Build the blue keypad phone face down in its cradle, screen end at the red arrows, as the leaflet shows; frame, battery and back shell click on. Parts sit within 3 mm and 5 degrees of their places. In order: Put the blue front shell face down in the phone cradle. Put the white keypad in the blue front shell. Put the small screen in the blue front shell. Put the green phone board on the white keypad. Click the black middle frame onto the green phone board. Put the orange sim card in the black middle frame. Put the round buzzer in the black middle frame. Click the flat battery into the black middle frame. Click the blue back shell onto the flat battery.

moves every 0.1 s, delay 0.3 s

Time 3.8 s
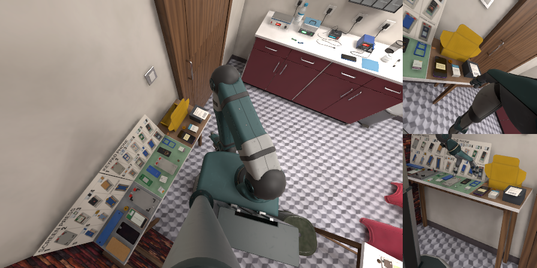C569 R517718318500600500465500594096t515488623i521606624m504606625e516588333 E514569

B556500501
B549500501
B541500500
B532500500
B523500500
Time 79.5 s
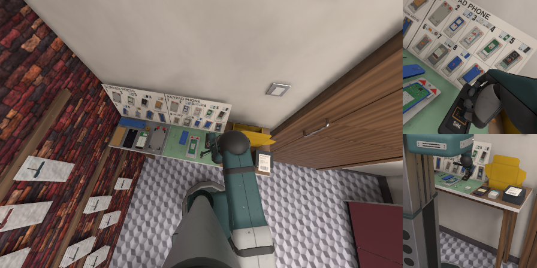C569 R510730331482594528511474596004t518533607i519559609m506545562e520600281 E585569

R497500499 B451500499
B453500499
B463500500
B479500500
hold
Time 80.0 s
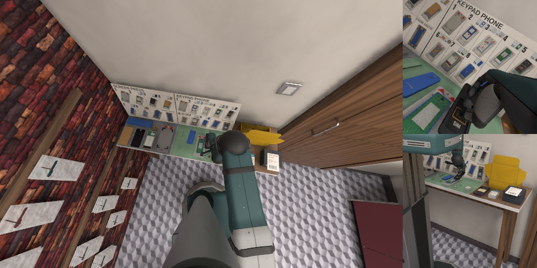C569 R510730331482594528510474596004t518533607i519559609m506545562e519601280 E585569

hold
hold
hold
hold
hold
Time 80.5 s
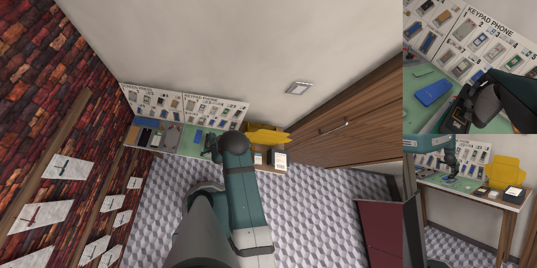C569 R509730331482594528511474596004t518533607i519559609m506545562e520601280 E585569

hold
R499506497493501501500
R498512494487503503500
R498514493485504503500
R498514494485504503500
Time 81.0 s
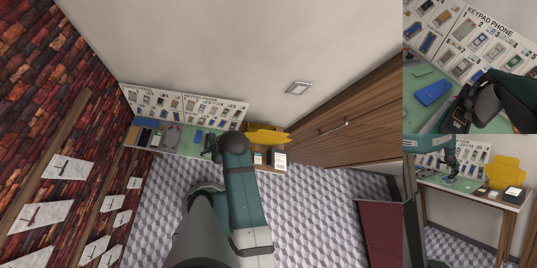C569 R509730330482595527511475596004t518533607i519559609m506545562e520600280 E585569

R499514496490503502500
R500513498495502501500
R500508499
hold
hold
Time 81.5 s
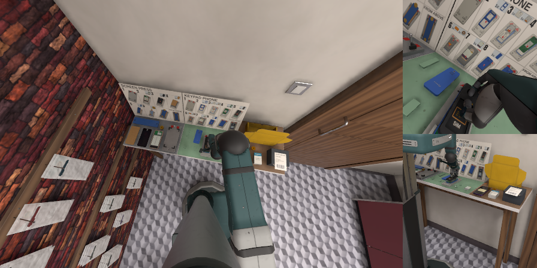C569 R508738327478597506518498598004t518533607i519559609m506545562e520602281 E585569

hold
hold
R500502499499500500500
R500504499
R500504499
R500503500
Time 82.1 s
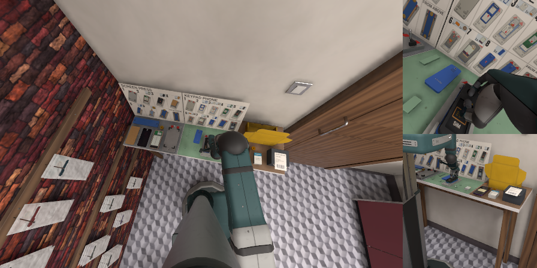C569 R508740327478597505518499598004t518533607i519559609m506545562e520603281 E585569

hold
hold
hold
R500502500
R500505500
R500508500
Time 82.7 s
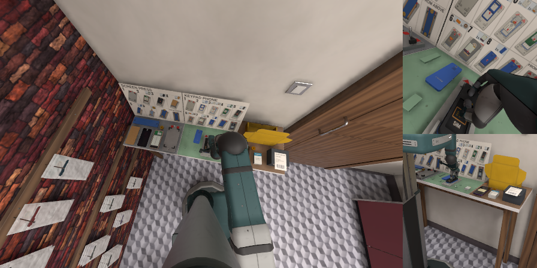C569 R508741327478597504518500598004t518533607i519559609m506545562e520604281 E585569

R500509500
R500509499
R500511499
hold
R500512499
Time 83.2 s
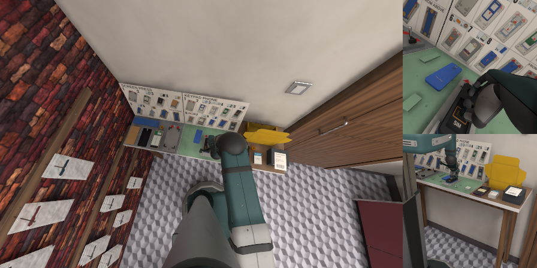C569 R508742328478597506518498598004t518533606i519559608m506545562e520605282 E585569

hold
hold
R500503501499500500500t500502499i500497499
R499505500498501501500t499500500i500501500
R499503499t500497500i500503499
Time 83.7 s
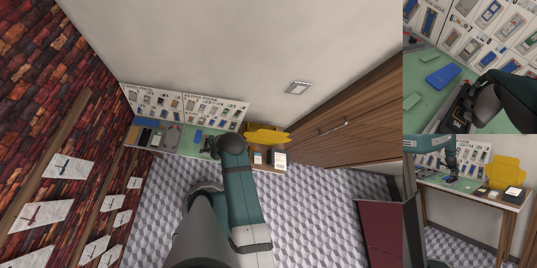C569 R509742328478597506518498598004t519532606i519559608m506545562e520606282 E585569

R499500499498500500500t500495500i500505500
R499497500i499505500
R499494500t500498500
R500493499i499503500m500499504
R500493500t499501500m500498507
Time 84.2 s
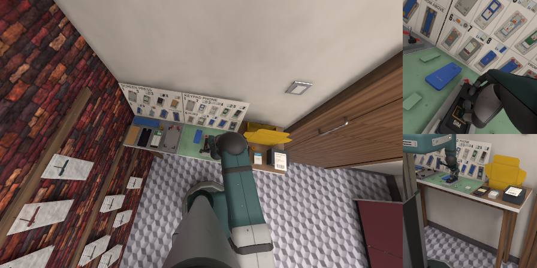C569 R508741326478597505518499598011t519528606i519563607m506545562e520604281 E585569

R500496500m500499509
hold
Rm500501504
Rm500501503
R500498500t499496500i499504500
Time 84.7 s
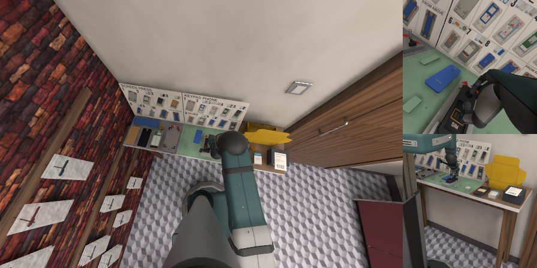C569 R508739326478597504518500598011t518528606i518566607m506543571e520602281 E585569

R500492500m500500501
R500485500
R500482500
R500483499
R500489499
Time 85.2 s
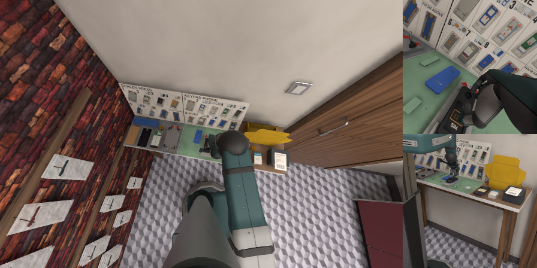C569 R508736326478597504518500598017t517525606i517569607m506544574e520598280 E585569

hold
hold
hold
Rt504502501i500503502m500500501
Rt526515503i499521508m499499515
R500500500t544533496i502548505m497529546
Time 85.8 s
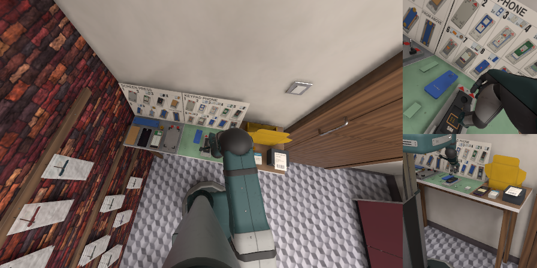C569 R508731326478597504518500598017t517524606i517570607m506544574e520594279 E585569

Rt544551482i504562491m497581544
Rt522558469i507547485m499602513
Rt495551469i508523487m501576486
Rt487531479i506508493m501533482
Rt490512492i502500501m500507494
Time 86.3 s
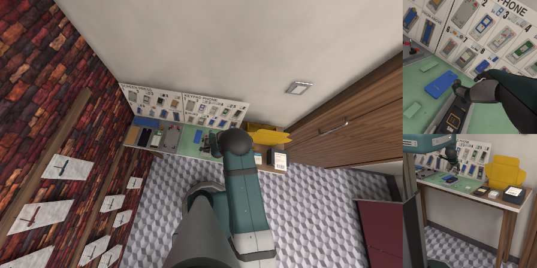C569 R508731326478597504518500598036t570573594i520633606m503615625e520594279 E585569

Rt497494505i495479517m499481511
Rt495478513i491446528m499433515
Rt485464513i493421521m501404483
Rt472456503i497435508m503423457
Rt472463495i500462498m502464457
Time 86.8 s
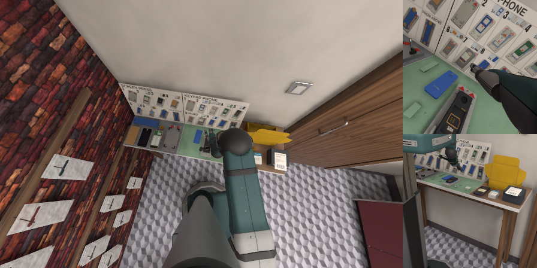C569 R508731326478597504518500598009t556595581i520618618m503621622e520594279 E585569

hold
Rt489488496i500497499m500498493
Ri500498500m500500495
Rt497497499i500496499m500500496 B496500500
Ri501495499 B484500500
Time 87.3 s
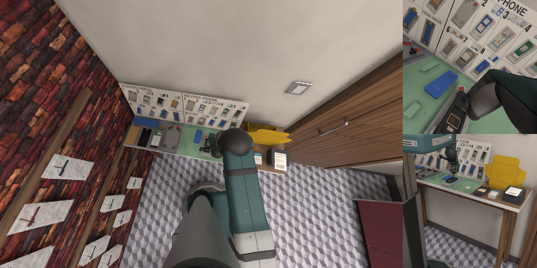C569 R508731326478597504518500598000t524547582i517553626m506543578e520594279 E585569

B469500500
B456500500
B448500501
B447500501
B453500500
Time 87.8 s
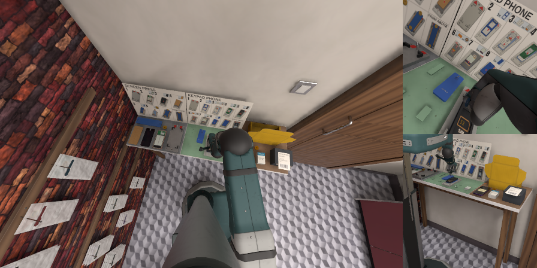C569 R508731326478597504518500598000t521544581i518548625m506543574e520594279 E585569

B465500500
B480500500
hold
hold
hold
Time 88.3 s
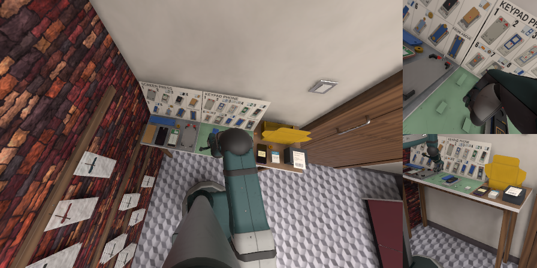C569 R509731326478598504518500598000t521544581i518548625m506543574e521594280 E585569

hold
hold
hold
hold
R520499502503497494500
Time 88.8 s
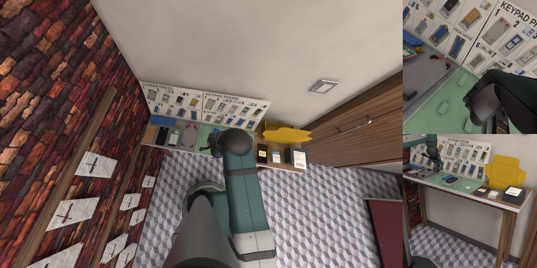C569 R509731326478597504518500598000t521544581i518548625m506543574e520594279 E585569

R539499504505493488500
R549499505507493486500
R551499505508494486500
R551499505508495485500
R551499505508497485500
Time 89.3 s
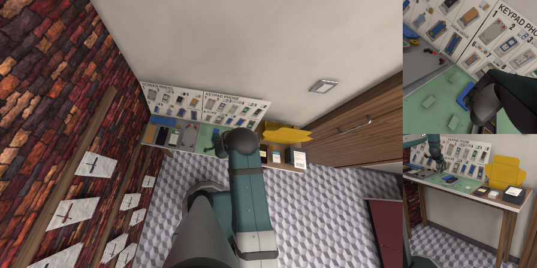C569 R522731328491599510510491599000t521544581i518548625m506543574e528594280 E585569

R552499505509498486500
R552500505509499486500
R552500505509501486500
R552500505509502487500
R551500504509503487500
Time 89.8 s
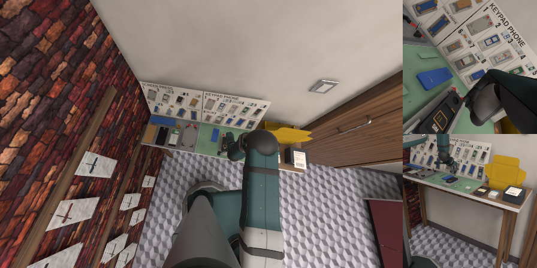C569 R550730332516595525500475597000t521544581i518548625m506543574e543599280 E585569

R550501505509503488500
R546502507507504490500
R541504508505504493500
R535506509503504495500
R531506510502504497500
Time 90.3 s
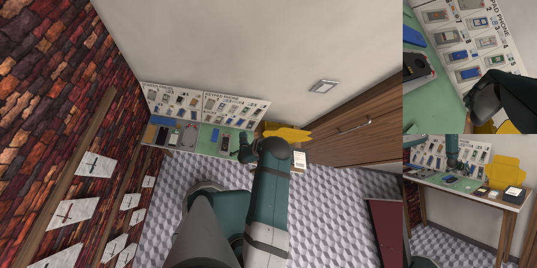C569 R577730335538585537498461592000t521544581i518548625m506543574e557608277 E585569

R527506511501504499500
R525507511500503500500
R525507512500503500500
R523507511500503500500
R514504507
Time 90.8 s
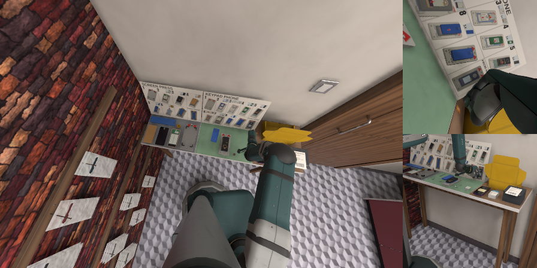C569 R593734341545582537502458591000t521544581i518548625m506543574e563616274 E585569

hold
hold
hold
hold
R502503500
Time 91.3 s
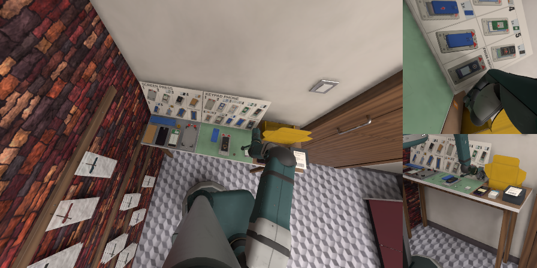C569 R600736344546582535505458591000t521544581i518548625m506543574e565620273 E585569

R504507501501501500500
R504509501
R504508501
R504508500
R503508500
R502505501
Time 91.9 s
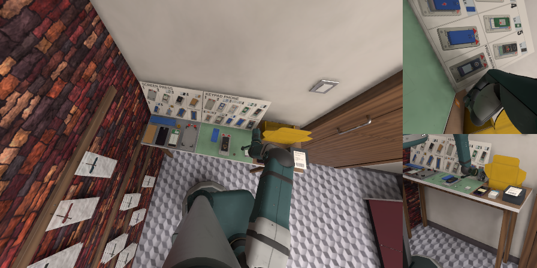C569 R601739345546581536506457590000t521544581i518548625m506543574e566624272 E585569

R501504500500500500500
R500504500
R500503500
R500502500
hold
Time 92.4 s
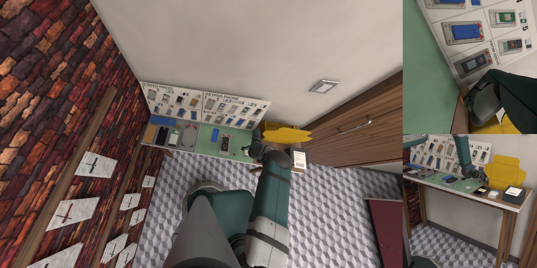C569 R602742345546581535506458590000t521544581i518548625m506543574e566628271 E585569

hold
hold
R500501500
R500502500
Ri500499500
hold
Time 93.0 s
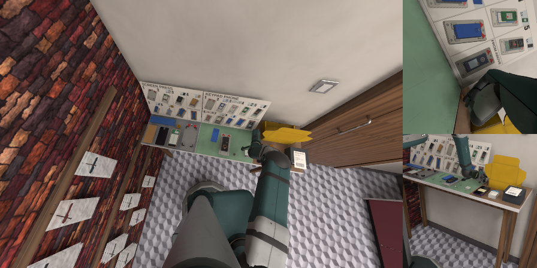C569 R602743345546581535506458590000t521544581i518548625m506543574e566629271 E585569

hold
R499501497i499500500
R498501493
R498501490
R498501489500501500500
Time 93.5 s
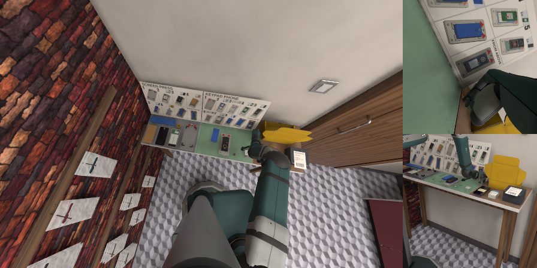C569 R602743345546581535506457590000t521544581i517548625m506543574e566629271 E585569

R498502489
R498502489i500498499
R498502489
R498502489
R498502488i501493498
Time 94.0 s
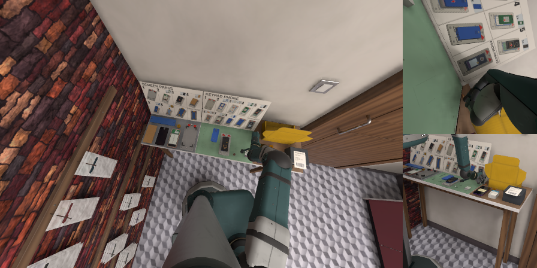C569 R601743340547581535507457590000t521544581i517551625m506543574e566627271 E585569

R498502488500501500500i501492497
R498502488i501493498
R498502488i501495498
R498503488i500497499
R499503488i501496499
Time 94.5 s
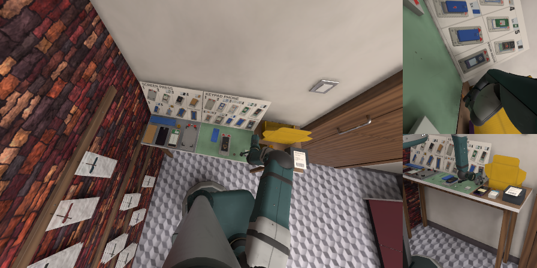C569 R600743334547581535507456590000t521544581i517548625m506543574e567625271 E585569

R499502488499501501500i501495498
R498502489i501494498
R498502489
R498502489
R499502490
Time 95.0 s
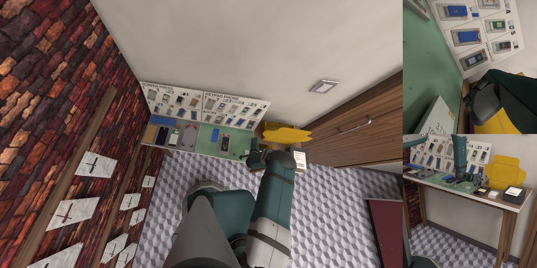C569 R598743328547581535509457590000t521544580i517546624m506543574e568624271 E585569

R498502489500501500500i500498499
R498502489
R498501490
R498501490
R498502490
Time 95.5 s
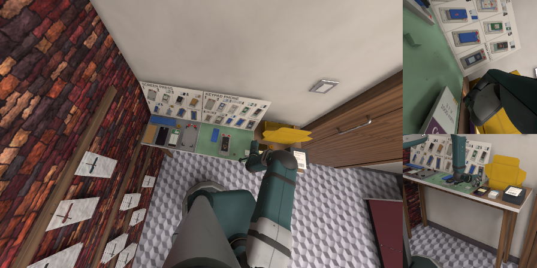C569 R597743323548581534509457590000t521544580i517546624m506543574e569624270 E585569

R498502490
R497502492499500500500i500499500
R497502495
R496502497i499500500
Ri500499500
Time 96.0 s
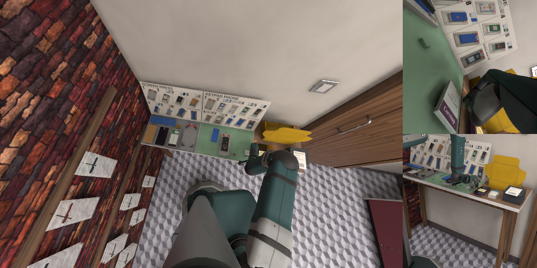C569 R596743319548581534510457590000t521544580i517546624m506543574e569623270 E585569

R498502499
hold
hold
R500497503500500500500
R501494506
R503495513500499500500
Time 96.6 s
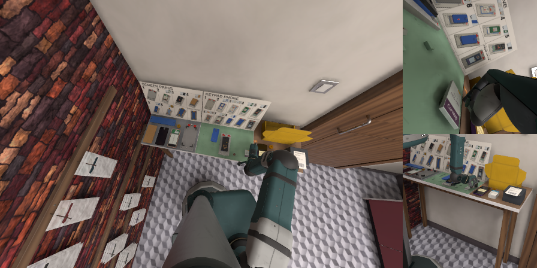C569 R595743318548581534509457590000t521544580i517548625m506543574e569623270 E585569

R504497519499499500500i500501500
R505499521i500502501
R505499521500499500500i500502501
R504501517i500502501
R503502512
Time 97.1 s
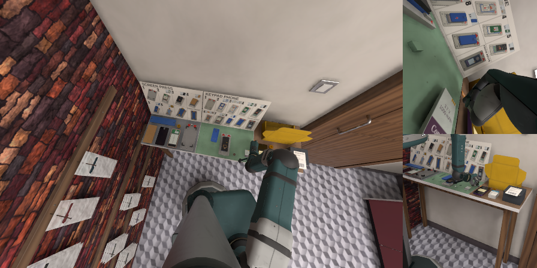C569 R597742325547581534508458590000t521544580i518546624m506543574e568622271 E585569

R501503506
R500503502
R500502500
Ri499501500
hold
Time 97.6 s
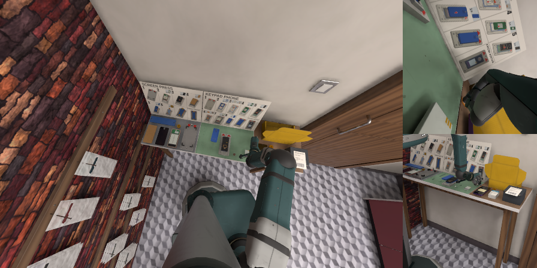C569 R598743331547581534507458590000t521544580i518547624m506543574e567624271 E585569

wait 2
R500501500
R500502500i499503501
hold
Ri499503501
hold
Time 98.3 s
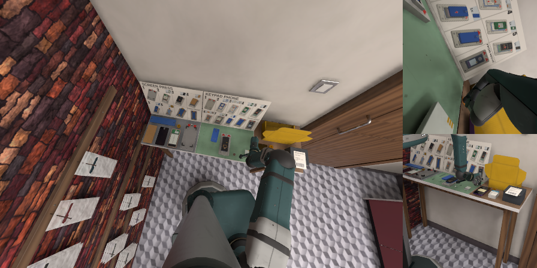C569 R598743331547581535507457590000t521544580i517547624m506543574e567624271 E585569

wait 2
Ri500499500
Ri500498499
R499501497
R498502493
R498502491
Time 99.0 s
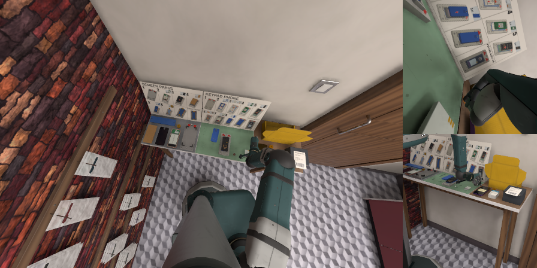C569 R598743331547581535507457590000t521544580i517550625m506543574e567624271 E585569

R499501491
R499502491i500496499
R499502492i501496499
R498502491499501501500
R498502491i501494498
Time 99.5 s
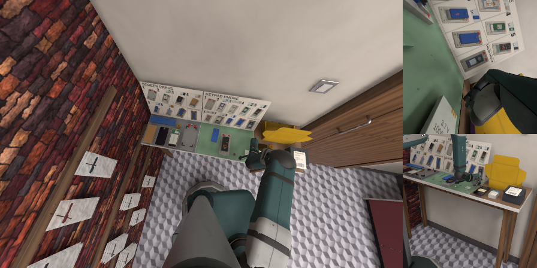C569 R597743327547581534508457590000t521544580i517551625m506543574e568624271 E585569

R498502491
R498502490i501494498
R499502490i501494498
R499502491500501500500i501494498
R498502491i501494498
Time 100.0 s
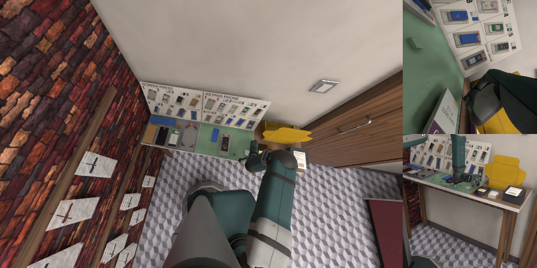C569 R596743323547582534509458590000t521544580i517550625m506543574e569623271 E585569

R497502492i501494498
R497502494i501494498
R497503496
R497502498499499500500
R496502499
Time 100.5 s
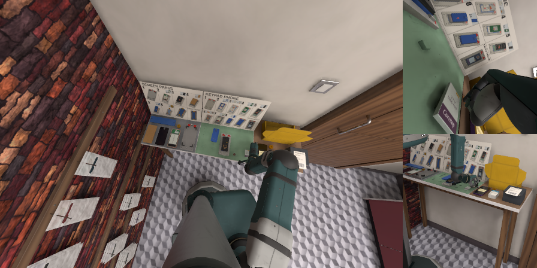C569 R595743319547581534510457590000t521544580i517548624m506543574e569623271 E585569

hold
hold
hold
R499493500i500497499
R497486499
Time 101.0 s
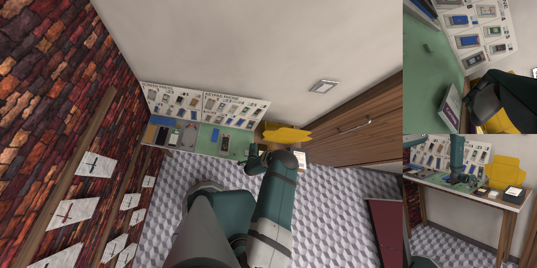C569 R594743319547581533509458590000t521544580i517547624m506543574e569622271 E585569

R489480499499499503500i499500500
R479478498498499507500i500502501
R472478498497499510500
R468480498496499511500i500502501
R467481498496499512500
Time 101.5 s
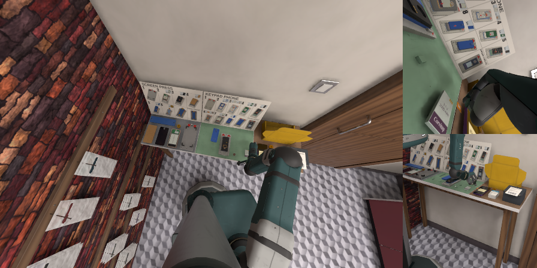C569 R589736318543584533510460591000t521544580i518545624m506543574e567613273 E585569

R468482498497500511500
R479488499498500507500
hold
hold
hold
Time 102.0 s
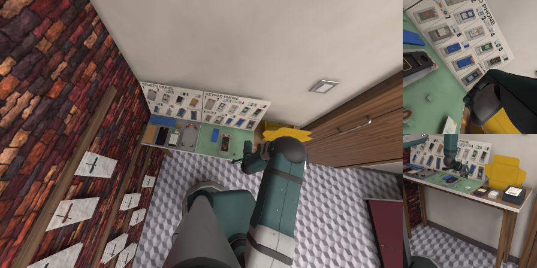C569 R574726317526592528516467593000t521544580i518547624m506543574e560598275 E585569

Ri499501500
Rt500500508i499509503
Rt498492529i497528504
Rt496468542i498545502
Rt495449533i499547497
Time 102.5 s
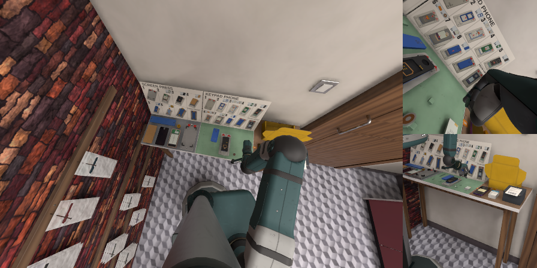C569 R573726317526593528516468593000t521544582i517550625m506543574e559598275 E585569

Rt497455515
Rt498472500
Rt499488498
hold
Ri500501500
